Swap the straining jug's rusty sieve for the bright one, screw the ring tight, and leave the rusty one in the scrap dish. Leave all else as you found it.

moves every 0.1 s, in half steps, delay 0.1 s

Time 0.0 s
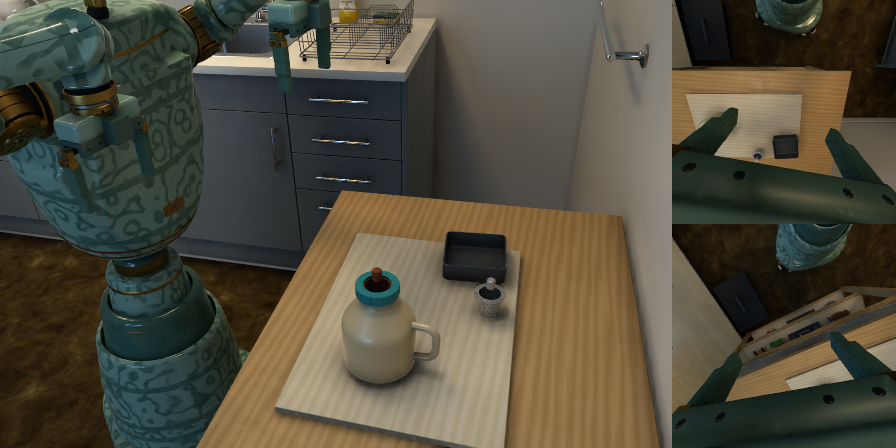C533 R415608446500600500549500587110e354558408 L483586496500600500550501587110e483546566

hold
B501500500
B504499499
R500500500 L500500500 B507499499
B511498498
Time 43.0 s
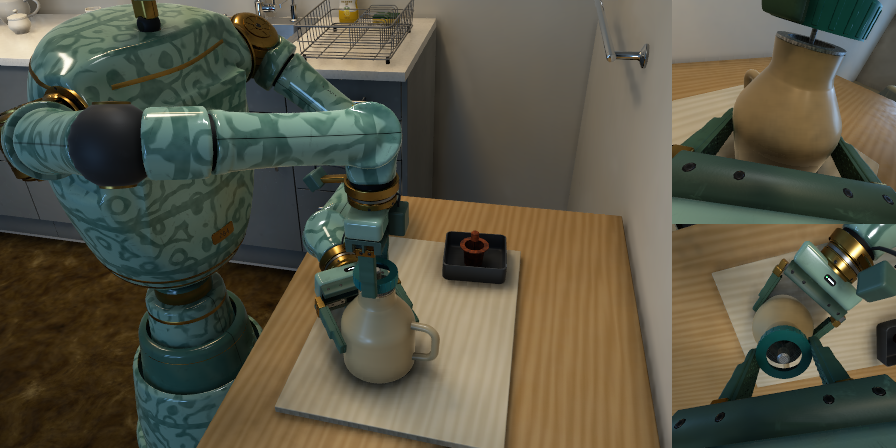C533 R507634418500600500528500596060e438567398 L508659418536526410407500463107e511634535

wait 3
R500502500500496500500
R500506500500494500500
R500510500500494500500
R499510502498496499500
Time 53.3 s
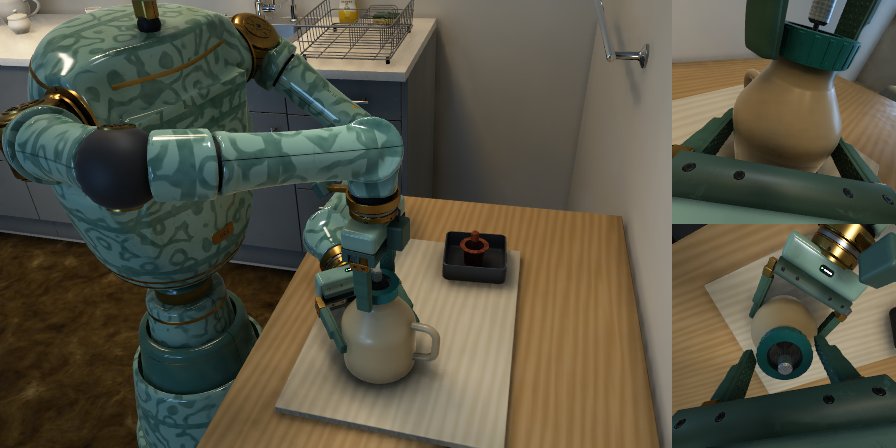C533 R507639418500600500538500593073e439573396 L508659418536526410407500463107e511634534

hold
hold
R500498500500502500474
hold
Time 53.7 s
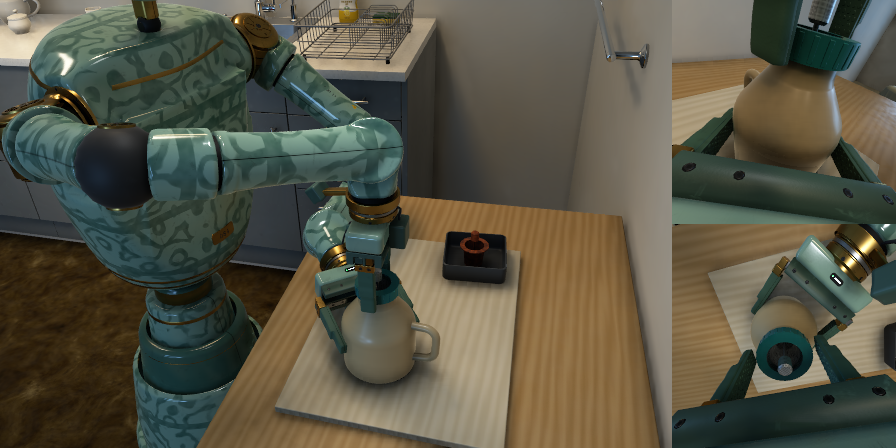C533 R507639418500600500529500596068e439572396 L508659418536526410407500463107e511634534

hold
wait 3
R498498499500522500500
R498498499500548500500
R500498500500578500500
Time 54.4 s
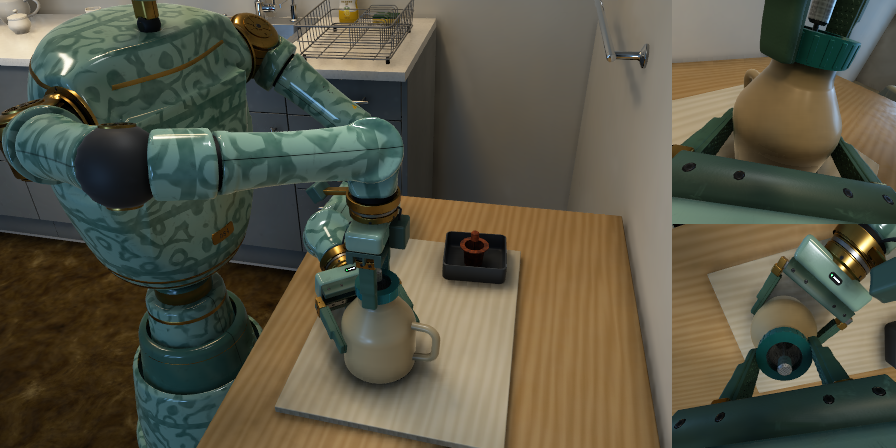C533 R507639418500600500530500595060e439572396 L508659418536526410407500463107e511634534

R500500500500598500500
R498500499500610500500
R498500499499612502500
R498500499499612502500
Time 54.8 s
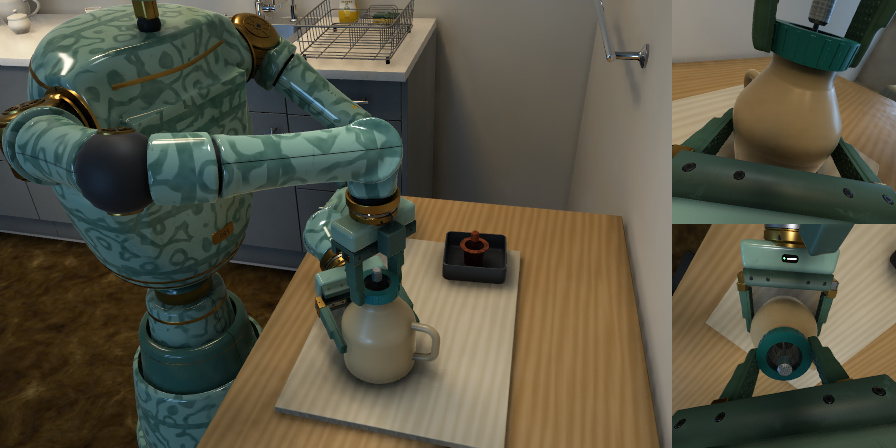C533 R507639418500600500578500563060e438574396 L508659418536526410407500463107e511634534

R498500499499614502500
R496500499499612502500
R496498499501612502500
R496498499501612502500e497520495
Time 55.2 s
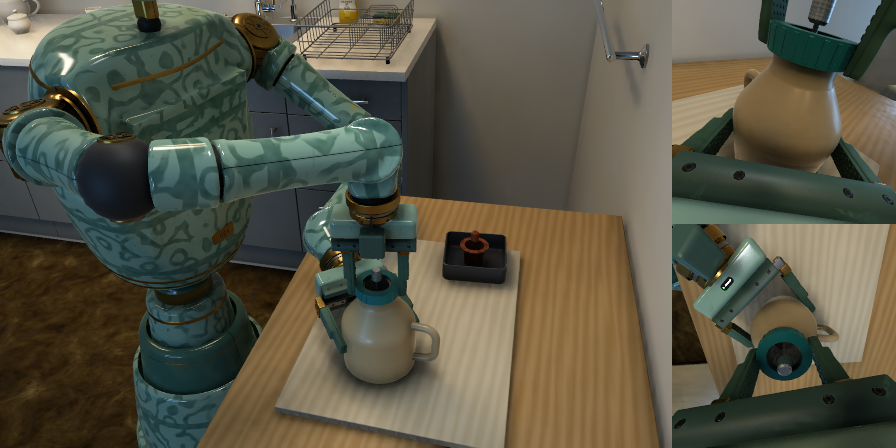C533 R507639418501600500598499478060e438576395 L508659418536526410407500463107e511634534

R496500499501612502500
R496500499501614502500
R496500501501614502500
R496500501501614502500
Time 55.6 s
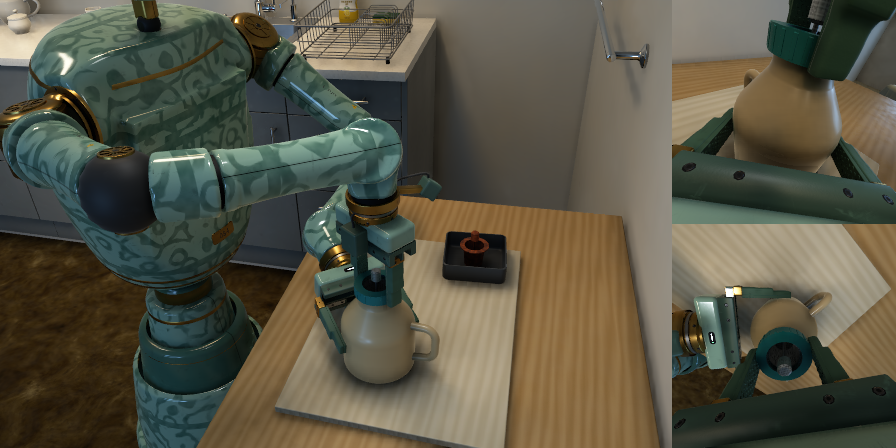C533 R507639418501600500553499415060e438579394 L508659417536526410407501463107e511634534

R496500501501612502500
R496498501502612501500
R498498501502614501500
R498498501504612501500
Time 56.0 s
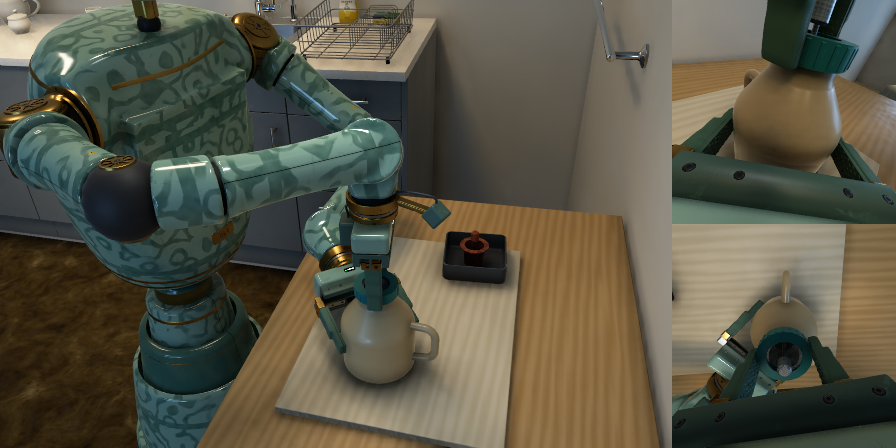C533 R507640417500600499475499403060e438582394 L508659418536525410407501463107e511634534

R498498501502612501500
R497498503502612499500
R497498503502612499500
R499498502502612499500
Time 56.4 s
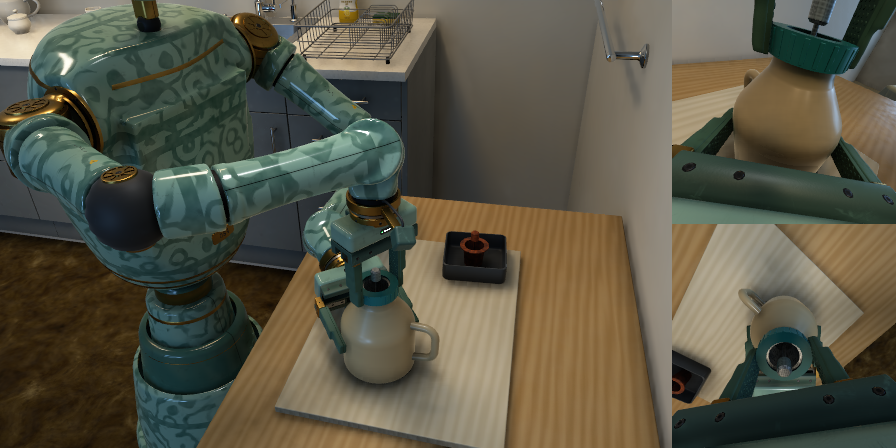C533 R507640417500600499413499451060e439585394 L508659418536525410407501463107e511634534

R499498502502612499500
R499498502502610499500e500528500
R499498502501610498500
R499498502501612498500
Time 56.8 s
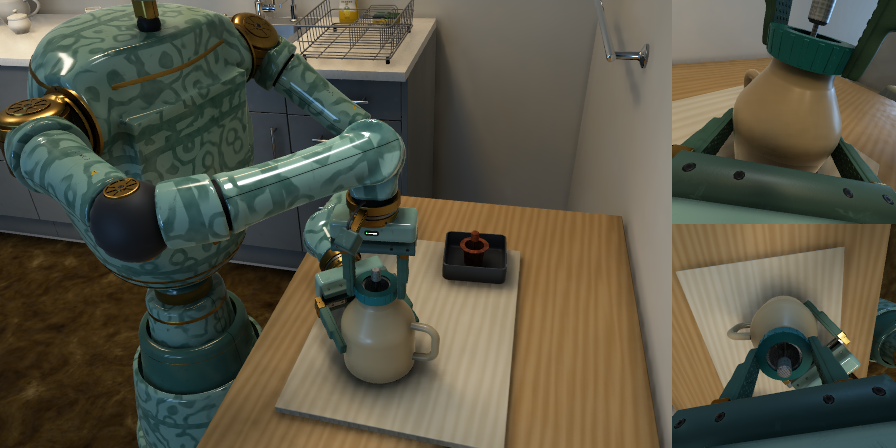C533 R507640417499600499404499528060e439589394 L508659418536525410407500463107e511634535

R500498500501612498500
R500498500501612498500
R500498500501608498500
R500498500499596498500
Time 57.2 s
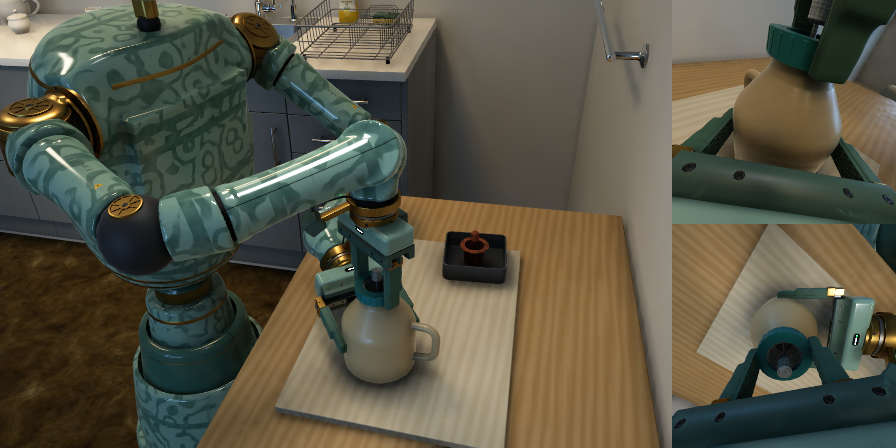C533 R507640418499600500453499588060e439594395 L508659418536526410407500463107e511634535

R501498498499576498500
R501496498499556498500
R501496498499540498500
R502496499499528498500
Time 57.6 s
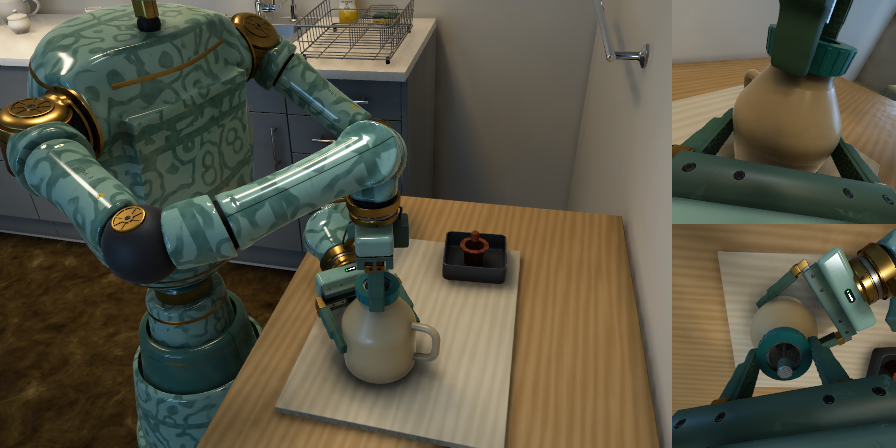C533 R507640418499600501504499600060e439598395 L508659417536526410407500463107e511634534

R502496499499522498500
R500496500499516498500
R500496500499512498500 L499498504500492500500
hold
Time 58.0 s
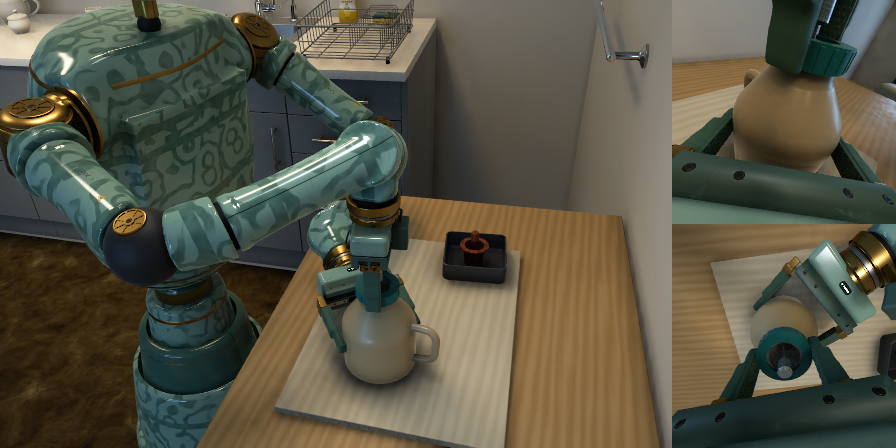C533 R507640418499600501519500598060e439598396 L508659417533526409406500466107e512633535

L499498502
R501496498499510498512 L499498502500490500504
hold
R500498500498506499518 L498498501500496500510
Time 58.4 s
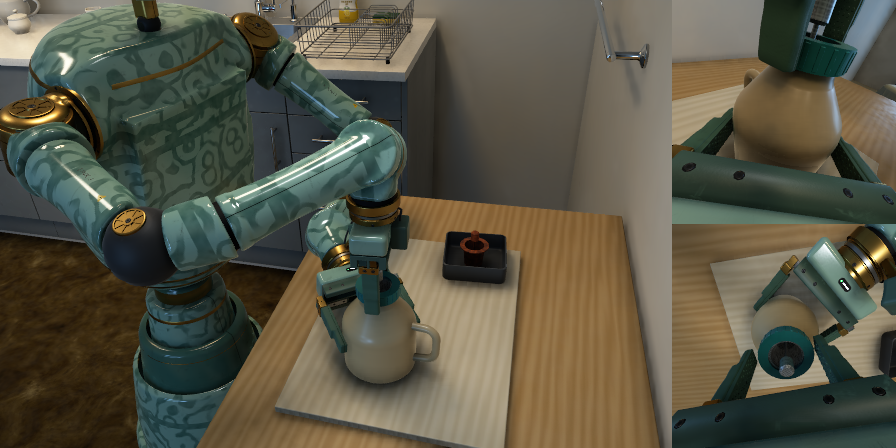C533 R507640418500600500521500598072e439598396 L509659418536526410407500463107e512633535

R499494502500500500500
R499484502500498500500 L499496502
R498462501500492500500 L499484502
R493440502500484500500 L497470503
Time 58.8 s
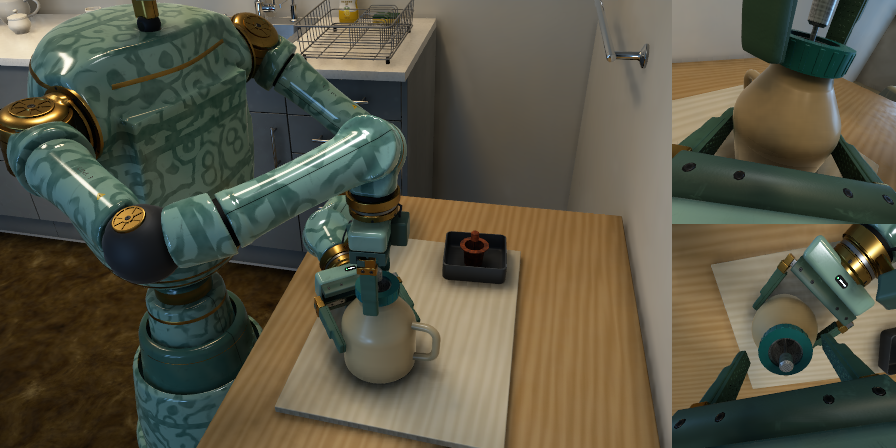C533 R507638418500600500521500598090e439597396 L508658418536526410407500462110e511634535

R484428506500478500500 L495452511
R472430510498472499500 L491442522
R459436513498468499500 L483438541
R452446513500468500500 L475442561
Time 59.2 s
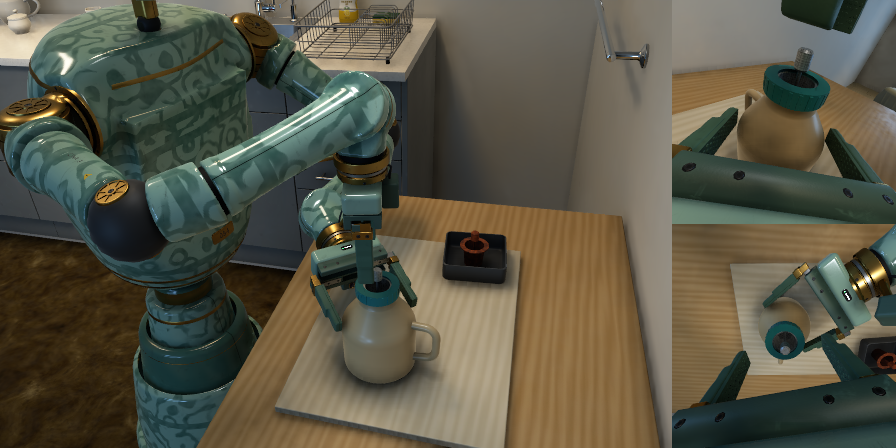C533 R503624419500600499504501600090e438588394 L507648421536526410407500463110e514631536

R459460513500476500500 L469446576
R472474508499484502500 L468454578
R488488505499492502500 L475466561
L484478539
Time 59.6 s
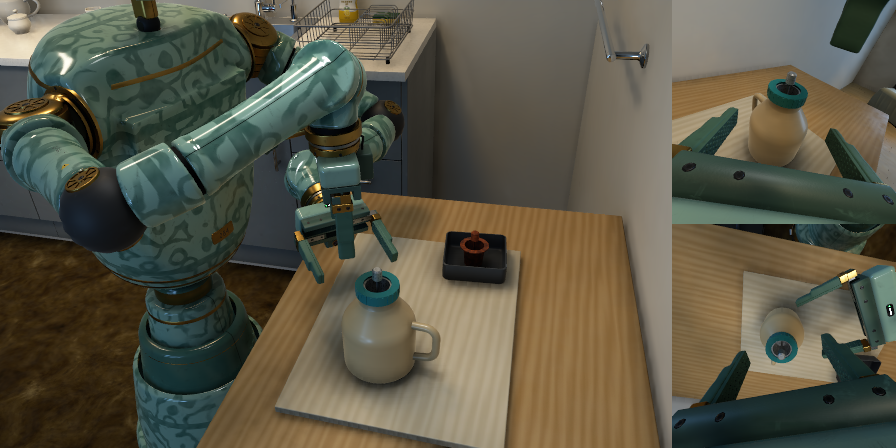C533 R496616421501600499489501599090e434582391 L501638436536526410407500463110e517629546

L492490519
L496496507
hold
hold
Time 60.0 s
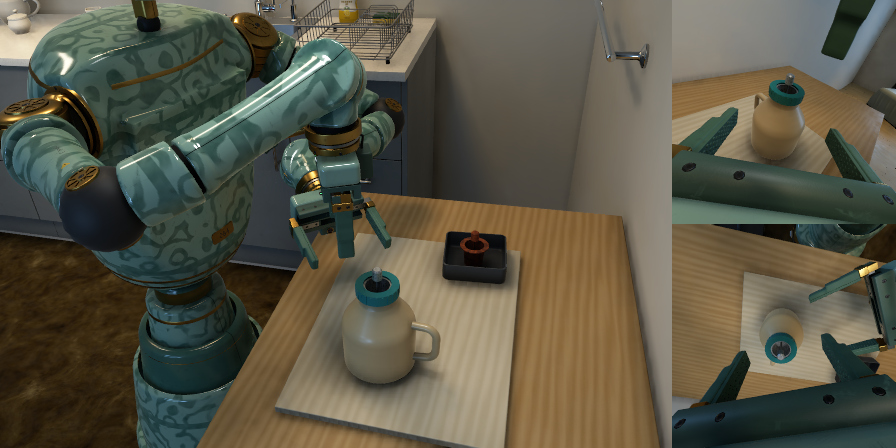C533 R496616421500600499488501599090e434582391 L499636440536526410407500463110e518629549

hold
hold
hold
hold
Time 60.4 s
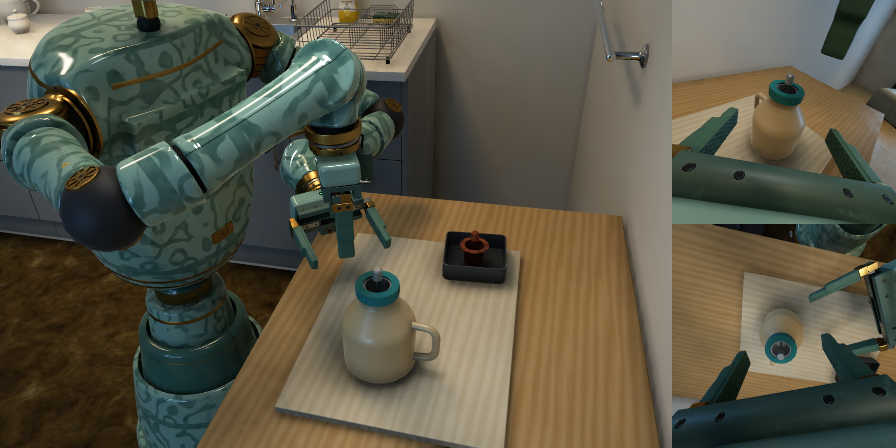C533 R496616421500600499488501599090e434582391 L499636440536526410407500463110e518629549

hold
hold
hold
hold
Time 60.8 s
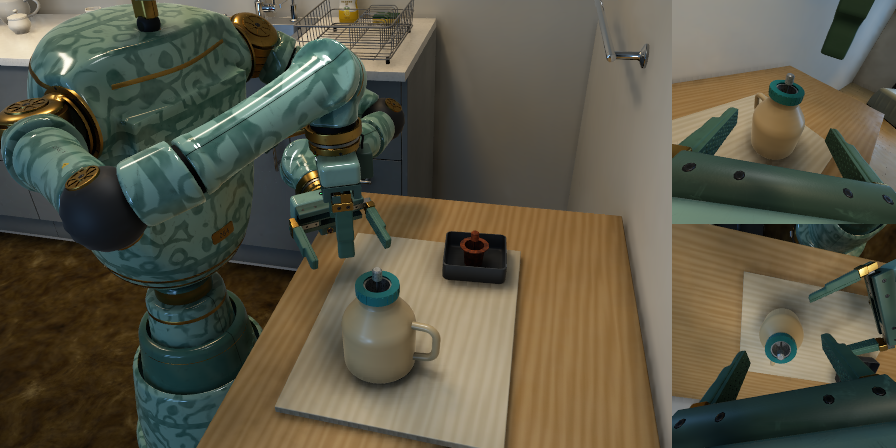C533 R496616421500600499488501599090e434582391 L499636440536526410407500463110e518629549

done
